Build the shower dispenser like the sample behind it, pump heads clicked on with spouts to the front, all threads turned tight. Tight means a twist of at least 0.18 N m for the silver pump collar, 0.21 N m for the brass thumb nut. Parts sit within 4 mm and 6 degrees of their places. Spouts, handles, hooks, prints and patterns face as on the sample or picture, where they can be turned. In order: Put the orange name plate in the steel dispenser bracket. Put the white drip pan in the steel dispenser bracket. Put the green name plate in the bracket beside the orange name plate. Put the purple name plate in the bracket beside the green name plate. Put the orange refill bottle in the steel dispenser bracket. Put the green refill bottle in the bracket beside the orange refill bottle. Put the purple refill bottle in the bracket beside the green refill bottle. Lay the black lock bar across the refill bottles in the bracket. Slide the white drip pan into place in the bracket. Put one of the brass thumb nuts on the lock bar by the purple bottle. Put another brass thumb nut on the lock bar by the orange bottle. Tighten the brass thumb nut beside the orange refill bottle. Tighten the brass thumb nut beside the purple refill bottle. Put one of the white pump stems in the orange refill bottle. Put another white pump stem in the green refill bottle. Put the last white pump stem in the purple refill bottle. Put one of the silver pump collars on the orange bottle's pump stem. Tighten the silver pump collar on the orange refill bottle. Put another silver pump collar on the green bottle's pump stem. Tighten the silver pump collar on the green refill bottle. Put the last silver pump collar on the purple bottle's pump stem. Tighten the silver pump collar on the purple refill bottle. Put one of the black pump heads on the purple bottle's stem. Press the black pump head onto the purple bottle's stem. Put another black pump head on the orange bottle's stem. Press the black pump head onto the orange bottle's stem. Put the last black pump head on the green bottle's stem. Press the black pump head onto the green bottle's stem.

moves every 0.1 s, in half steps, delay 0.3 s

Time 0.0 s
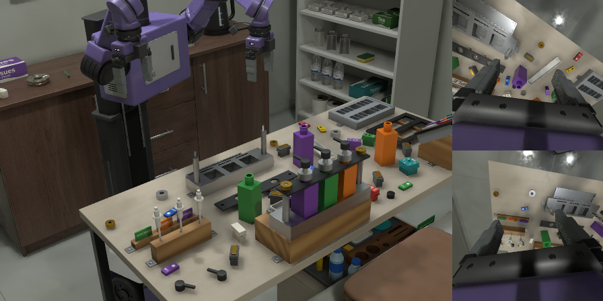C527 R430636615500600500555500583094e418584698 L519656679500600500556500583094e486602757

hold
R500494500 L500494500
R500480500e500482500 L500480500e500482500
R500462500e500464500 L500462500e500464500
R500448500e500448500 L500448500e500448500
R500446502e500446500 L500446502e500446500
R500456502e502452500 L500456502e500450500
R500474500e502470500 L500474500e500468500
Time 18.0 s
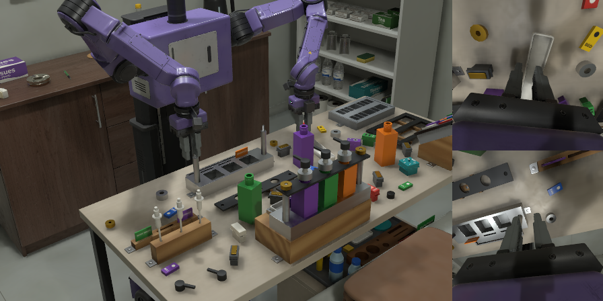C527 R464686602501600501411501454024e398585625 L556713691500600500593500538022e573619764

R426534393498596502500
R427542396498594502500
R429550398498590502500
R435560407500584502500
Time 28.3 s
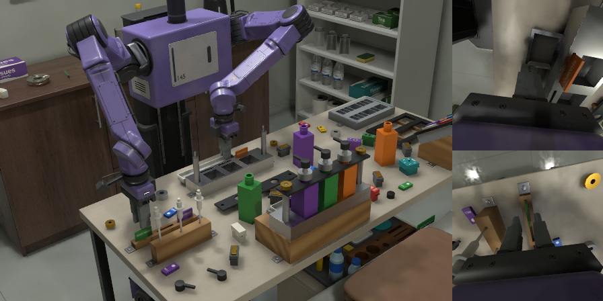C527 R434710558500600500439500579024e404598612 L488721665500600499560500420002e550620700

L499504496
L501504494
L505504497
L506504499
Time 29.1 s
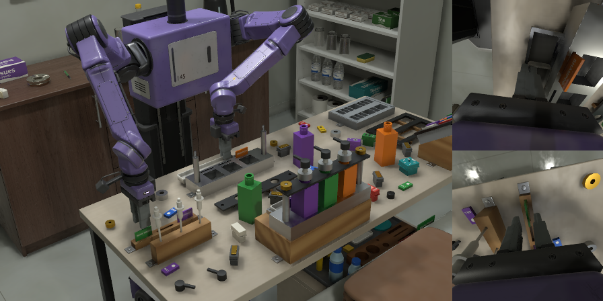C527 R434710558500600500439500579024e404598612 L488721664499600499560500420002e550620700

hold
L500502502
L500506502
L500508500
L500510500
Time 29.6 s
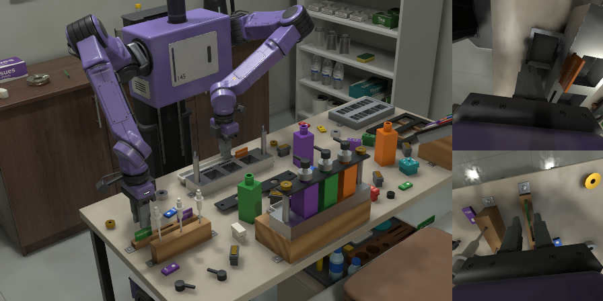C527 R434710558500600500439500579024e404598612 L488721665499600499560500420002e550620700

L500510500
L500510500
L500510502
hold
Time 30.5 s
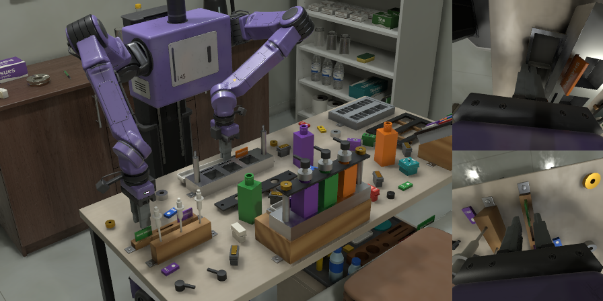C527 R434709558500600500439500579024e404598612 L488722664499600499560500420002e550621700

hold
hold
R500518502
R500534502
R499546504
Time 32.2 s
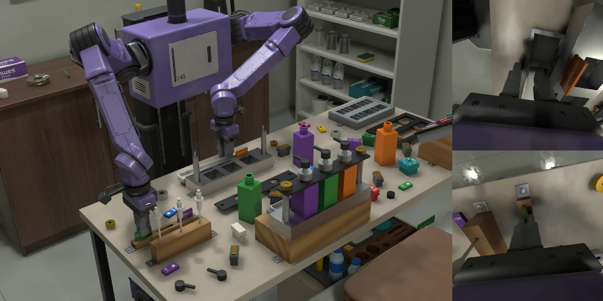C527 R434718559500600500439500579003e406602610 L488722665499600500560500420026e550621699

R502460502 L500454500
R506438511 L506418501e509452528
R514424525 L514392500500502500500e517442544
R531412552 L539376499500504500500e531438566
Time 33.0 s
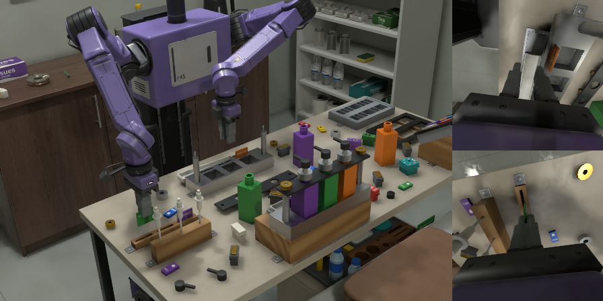C527 R437703564500600500439500579003e404593616 L492702664500600500559500419026e552611706

R572438621 L640438490500512498500e547508590
R574446623 L648452490500512498500e542518583
R575454625 L652464491502512498500e534522571
R577462627 L654474489502512500500e530528560
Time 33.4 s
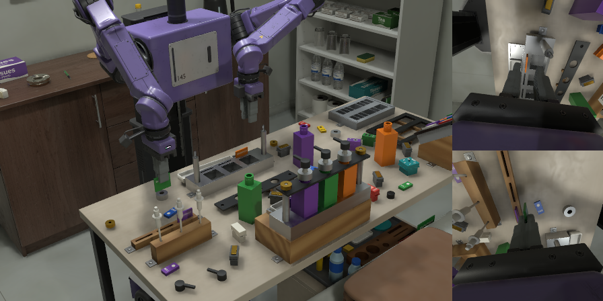C527 R449689583500600499439501579003e407580629 L512685663499600499554500416026e562606724

R578470630 L656480489500512498500e524530549
R580480632 L656488489500514498500e521532540
R580492632e536486549 L656492489500514498500e515532527
R580510632 L656498489500514498500e514530515
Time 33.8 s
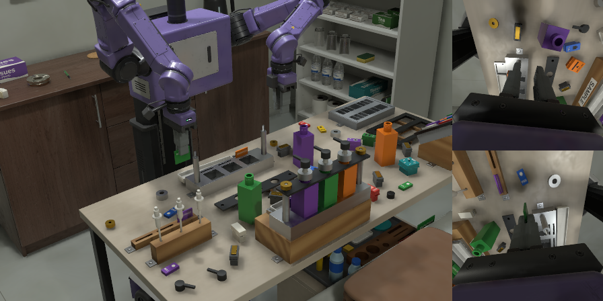C527 R461681605499600499439500579003e411572643 L538679661499600500548500412026e568610737

R576530629 L658502490500512498500e511532504
R572558621 L658508490500512498500
R564582607 L658514490500512498500
R550606582 L658518490500514498500
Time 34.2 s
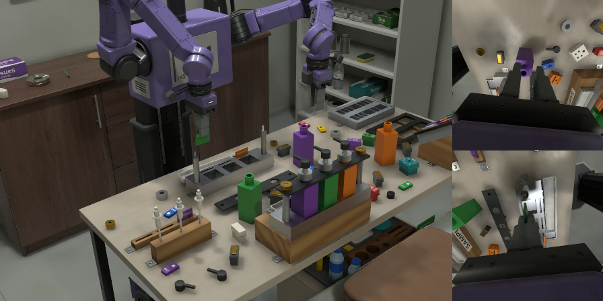C527 R475680627499600499439500579003e418569653 L564677659499600500540500408026e571615742

R534616559 L656522489500514498500
R518604534 L648528488500512498500
R509578518 L636532490500510498500
R505546507 L607534493498508498500
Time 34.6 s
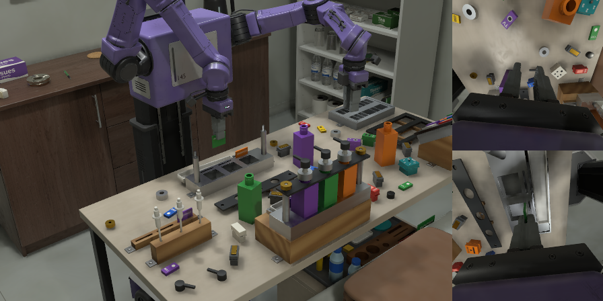C527 R485694644499600499439500579003e434571658 L591679657499600500533500406026e573620739

L574532497499506496500
L541524499
hold
hold
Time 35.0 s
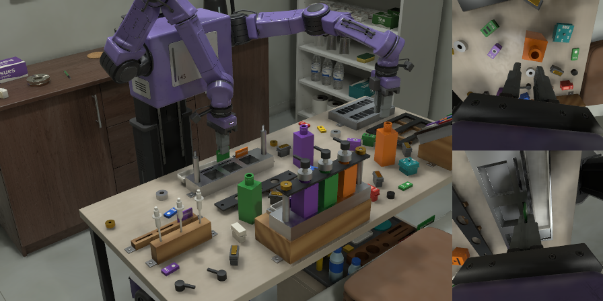C527 R487707647499600500439500579003e448578657 L613684655498600500527500404026e571626728

hold
L500500500500500500500
hold
hold
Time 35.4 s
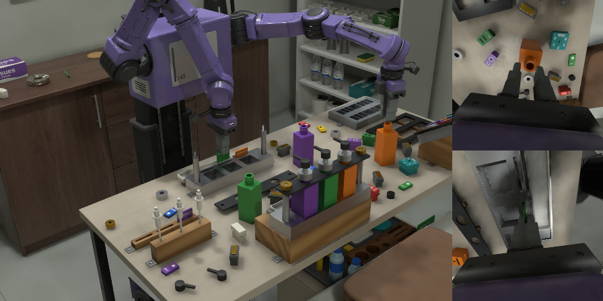C527 R487707648500600500439500579003e448579656 L617686655500600500526500403026e570629725

hold
R502500498 L500500500
R504502499
R502506498
R502510498
R500510498
R500510500
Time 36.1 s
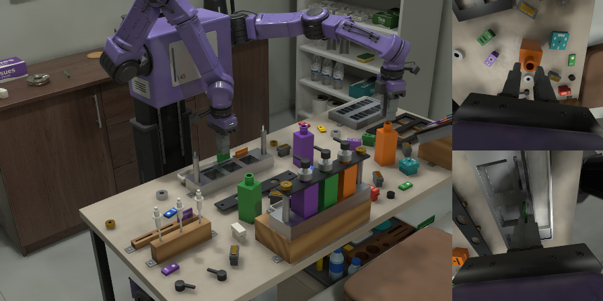C527 R488708647500600500439500579003e448579656 L617686655500600500526500403026e570629725

R498512500
R498512500
R498514502
R500512502
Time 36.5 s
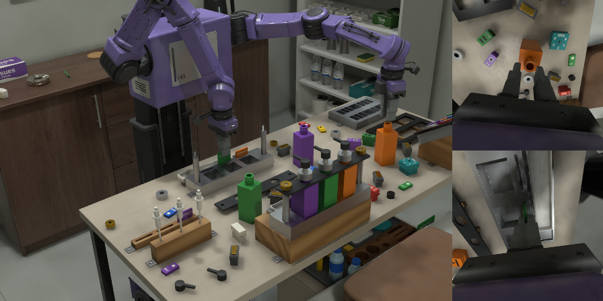C527 R488709647500600500439500579003e450580656 L617686655500600500526500403026e570629725

R500512502
R498512502
R498512500
R498512502
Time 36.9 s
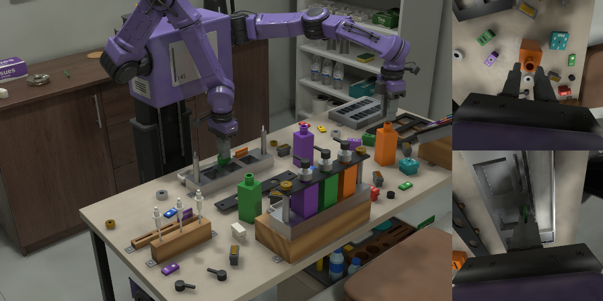C527 R488711647500600500439500580003e451581656 L617686655500600500526500403026e570629725

hold
hold
R500500500500500500500
hold
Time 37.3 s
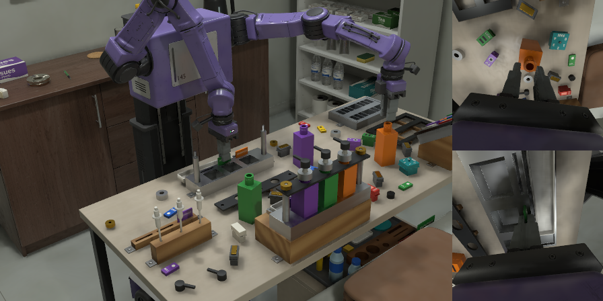C527 R488714647500600500439500580003e453583655 L617686655500600500526500403026e570629725

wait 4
R498500502500500500521
hold
hold
hold
R500494500
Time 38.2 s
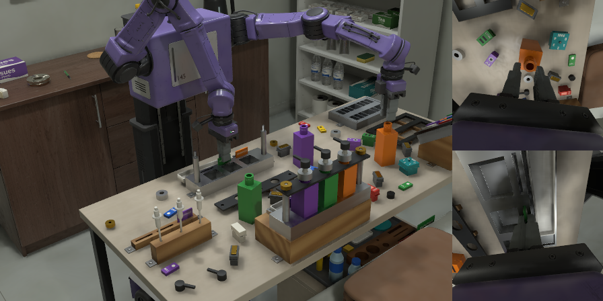C527 R488714647500600500439500580017e453583655 L617686655500600500526500403026e570629725

R500476500
R500450498
R496424489
R489404472
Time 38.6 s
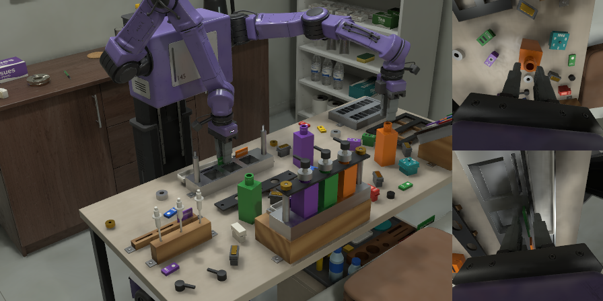C527 R488713647500600500439500580024e453583655 L617686655500600500526500403026e570629725

R476398441
R463402410
R452422382
R447446367
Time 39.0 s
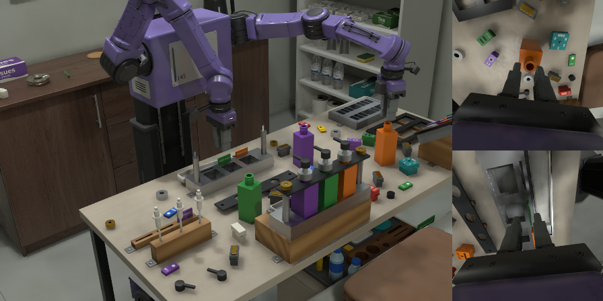C527 R487700644500600500439500580024e444576656 L617686655500600500526500403026e570629725

R442472358
R441492353
R441510353
R441526353
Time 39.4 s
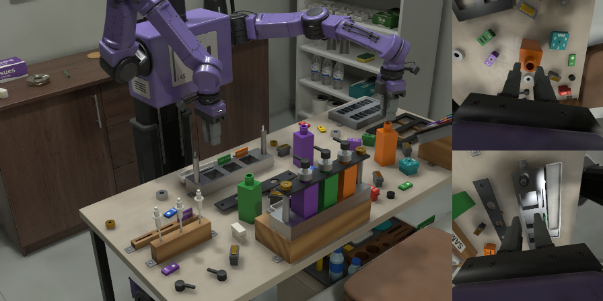C527 R479687625501600500439500580024e426571649 L617686655500600500526500403026e570629725

R442546358
R445566366
R451586386
R461598410
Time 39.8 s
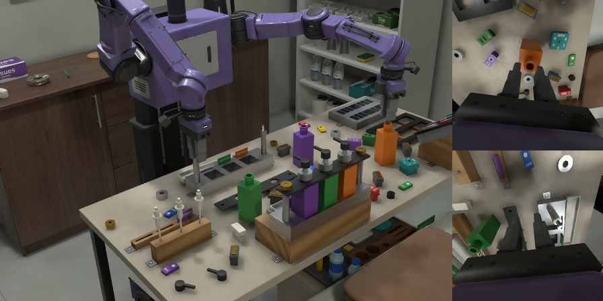C527 R469688599501600501439500580024e419576637 L617686655500600500526500403026e570629725

R474590442
R487570469
R494540489
R498518498
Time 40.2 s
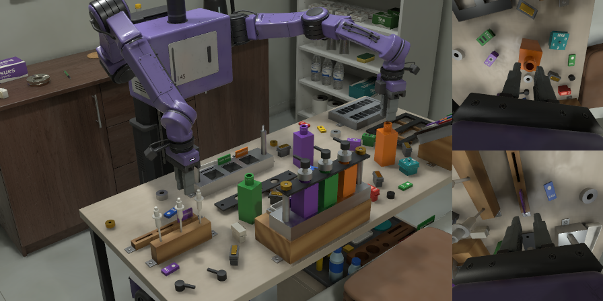C527 R461702581500600501439499580024e418586623 L617686655500600500526500403026e570629725

hold
hold
hold
R500518500
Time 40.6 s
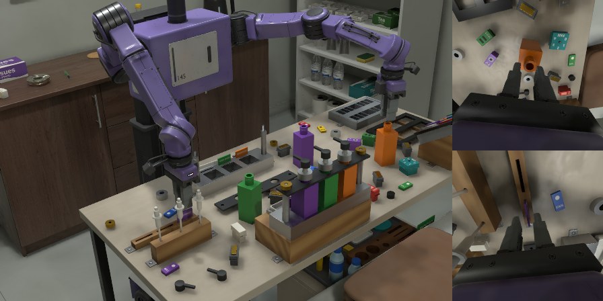C527 R460709578500600500439500580024e421592618 L617686655500600500526500403026e570629725

R502534500
R502546502
R500544500
R500530502
hold
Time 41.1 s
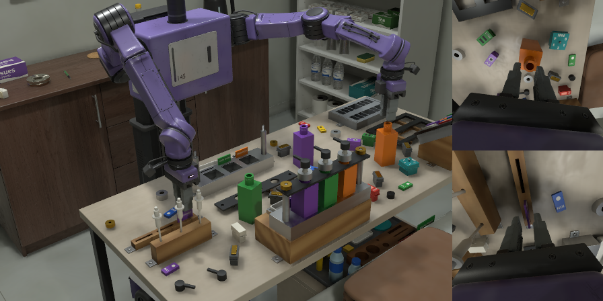C527 R460712578500600500440500580024e422593617 L617686655500600500526500403026e570629725

R500502500
hold
hold
R500500500500500500476
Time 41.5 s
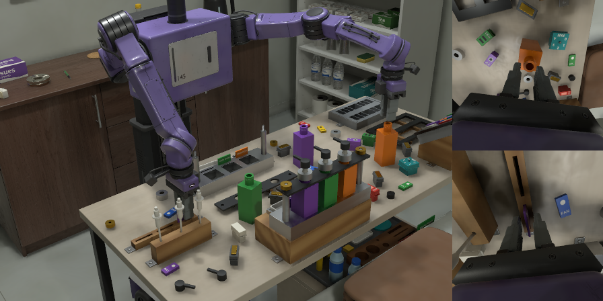C527 R460718578500600500439500580024e424597615 L617686655500600500526500403026e570629725

hold
hold
hold
R500496500
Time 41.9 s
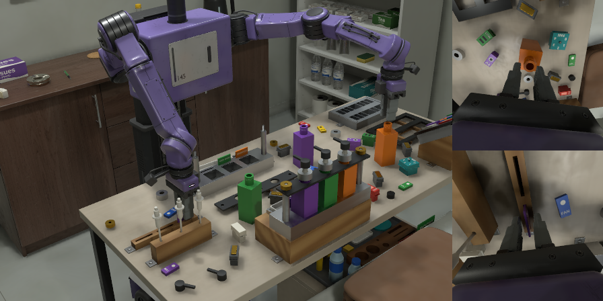C527 R460718578500600500439500580016e424597615 L617686655500600500526500403026e570629725

R500480500
R500462502
R500444510
R504434523
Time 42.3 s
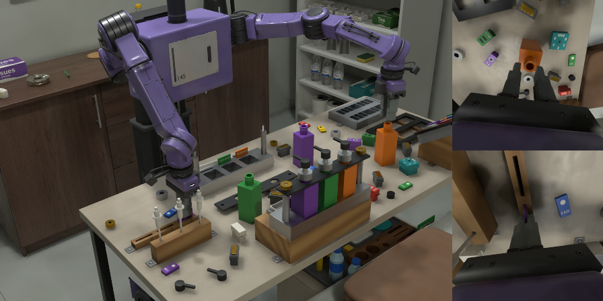C527 R460718578500600500439500580003e424597615 L617686655500600500526500403026e570629725

R510420545
R516408568
R521400589
R522398604
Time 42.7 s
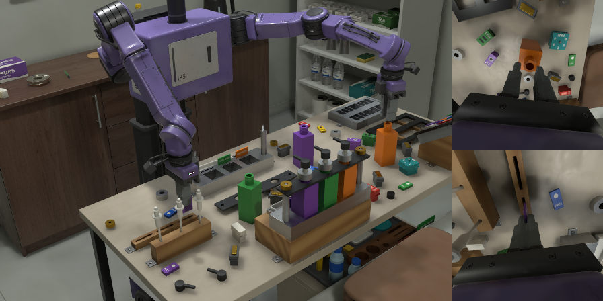C527 R461708581500600500439500580003e421591619 L617686655500600500526500403026e570629725

R525404612
R526412618
R529428623
R528446629e464474556
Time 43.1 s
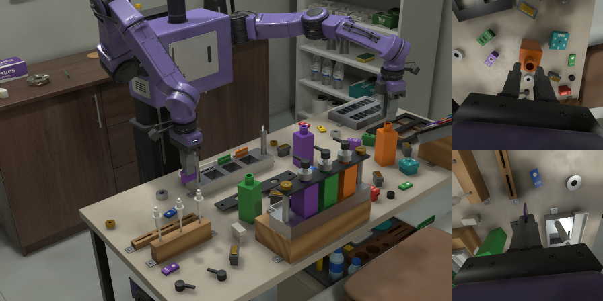C527 R464691596500600499439501580003e418579632 L617686655500600500526500403026e570629725

R528476625e466490520
R526508616e489498504
R522554595
R519592577
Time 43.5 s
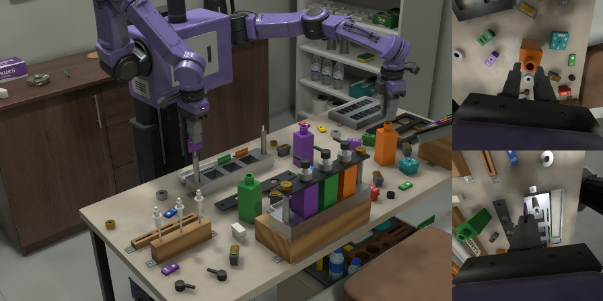C527 R469679617500600499439501580003e413570647 L617686655500600500526500403026e570629725

R514618555
R508624534
R503606517
R501582508
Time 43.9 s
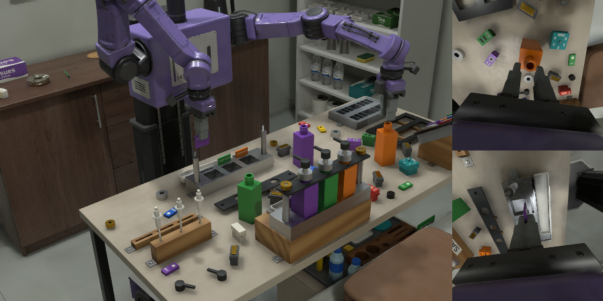C527 R473688633499600499440500580003e417570648 L617686655500600500526500403026e570629725

R499548504
hold
hold
hold
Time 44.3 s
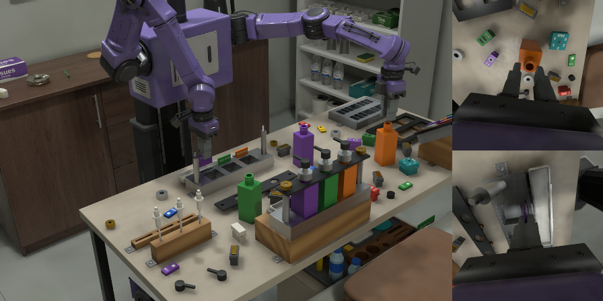C527 R473706636500600500440500580003e434576645 L617686655500600500526500403026e570629725

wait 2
R502500500
R504502501
R504506501
R502508500
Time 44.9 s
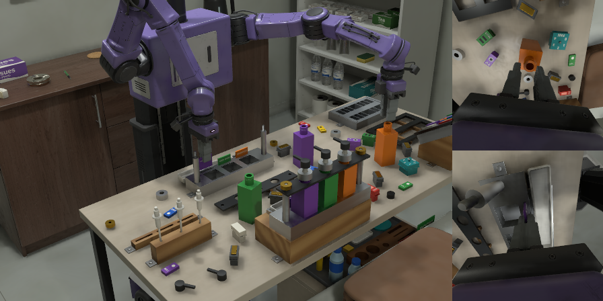C527 R473707637500600500439500580003e437577644 L617686655500600500526500403026e570629725

R500512500
R500512500
R500512502
R500512500
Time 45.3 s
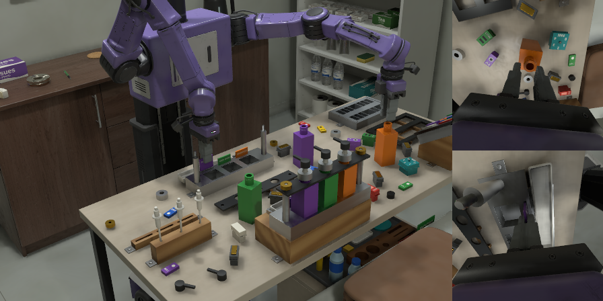C527 R474708637500600500439500580003e438578644 L617686655500600500526500403026e570629725

R498512500
R498512500
R500512500
R500512502
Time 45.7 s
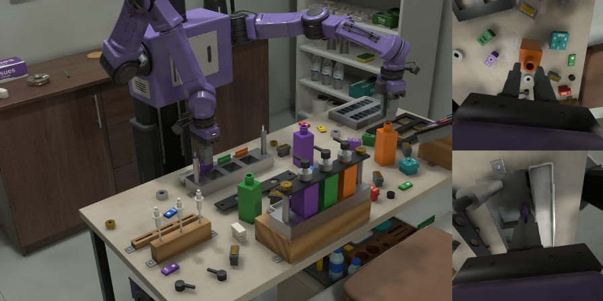C527 R474711637500600500439500580003e440579644 L617686655500600500526500403026e570629725

R500512500
R500512500
hold
hold
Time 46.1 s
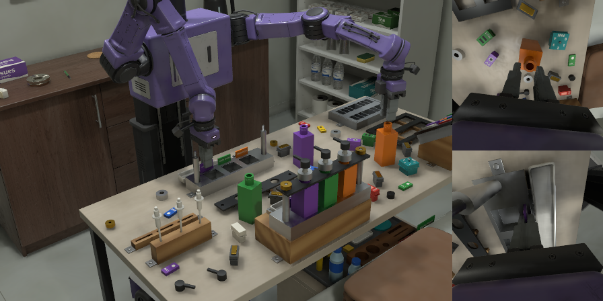C527 R474713637500600500439500580003e442580643 L617686655500600500526500403026e570629725

hold
L500500500500500500537
hold
hold
hold
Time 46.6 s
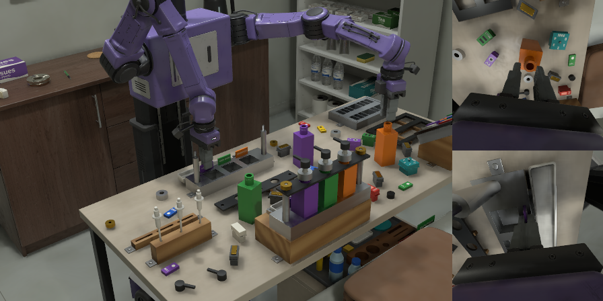C527 R474714637500600500439500580003e443581643 L617686655500600500526500403026e570629725

L500508498
L503528494500496500500
L503550492500494500500
L503566494
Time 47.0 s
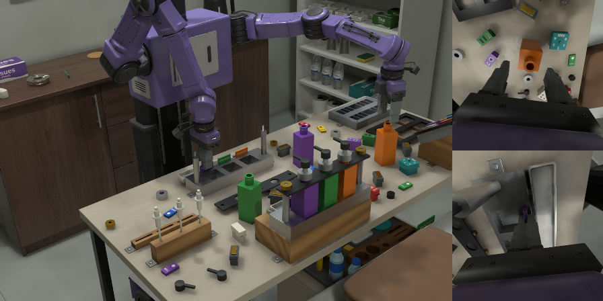C527 R474714637500600500439500580003e443581643 L617686655500600500526500403063e570629725

L500570498
L500564500
L500550500
hold
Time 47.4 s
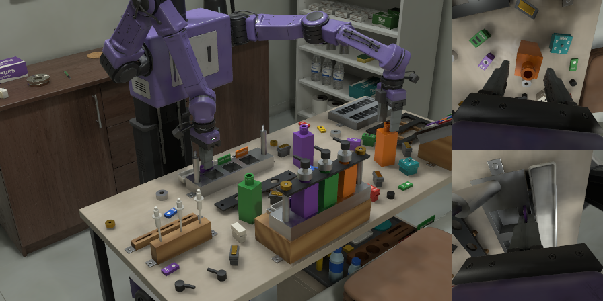C527 R474714637500600500439500580003e443581643 L617695654500600500529500404063e569632723

L500512500
hold
L500500500
hold
